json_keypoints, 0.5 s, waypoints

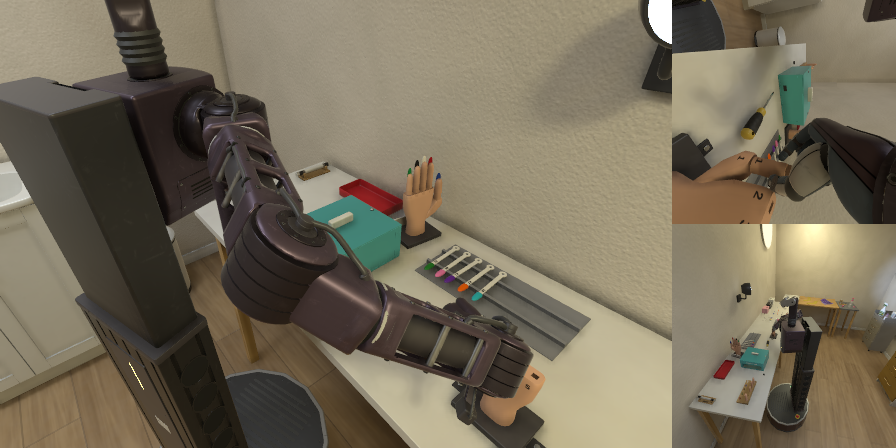R 138 -543 141, 66 -24 -71, 32 95 -2, 12, tips 12 22 104, 13 56 106, 6 37 54, -8 36 48, -18 34 44. Base. Camera -313 -614 644, 67 48 -56, 56 -83 -4
{"arm": {"points": [58.9, -514.7, 226.0, 133.1, -558.4, 141.0, 143.4, -528.3, 140.5], "thumb": [11.8, 22.2, 103.7], "index": [12.8, 56.0, 105.9], "middle": [5.9, 37.3, 53.9], "ring": [-8.2, 35.7, 48.0], "little": [-18.4, 34.0, 44.1]}, "base": [0.0, 0.0, 0.000]}

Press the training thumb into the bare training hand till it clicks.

{"arm": {"points": [53.1, -513.7, 236.8, 124.2, -563.1, 151.1, 138.5, -523.4, 150.5], "thumb": [12.7, 11.2, 105.0], "middle": [5.8, 37.3, 53.8], "ring": [-8.3, 35.8, 47.7], "little": [-18.1, 34.1, 44.2]}, "base": [0.1, 0.1, 0.000]}
